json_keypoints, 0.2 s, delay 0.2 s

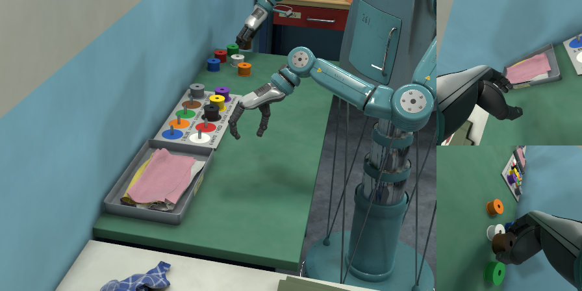R 210 -650 79, 23 -33 -92, 82 58 0, 41, tips 15 16 124, 21 73 125, 4 71 125. L 554 109 148, 13 0 -99, -99 5 -13, 50, tips 15 -15 124, 21 -79 125, 4 -79 125. Base. Camera 1188 1389 917, -34 -80 -49, -92 38 2
{"right": {"points": [182.0, -610.3, 188.9, 184.6, -667.4, 79.1, 234.5, -632.3, 79.0], "thumb": [15.3, 16.2, 124.5], "index": [20.8, 72.9, 125.1], "middle": [3.6, 71.3, 124.9]}, "left": {"points": [538.2, 108.6, 266.5, 519.8, 110.3, 142.9, 588.7, 106.8, 152.2], "thumb": [14.6, -14.6, 124.3], "index": [21.2, -79.1, 125.4], "middle": [4.1, -79.3, 125.4]}, "base": [0.0, 0.0, 0.000]}

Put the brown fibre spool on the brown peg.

{"right": {"points": [233.3, -563.3, 189.0, 239.3, -616.7, 79.2, 278.5, -592.3, 79.2], "thumb": [15.4, 27.0, 123.1], "index": [20.4, 65.5, 123.6], "middle": [3.8, 68.4, 124.5]}, "left": {"points": [538.5, 108.8, 266.6, 519.9, 110.4, 143.0, 589.3, 106.9, 152.4], "thumb": [14.7, -14.3, 124.3], "middle": [4.2, -79.2, 125.4]}}
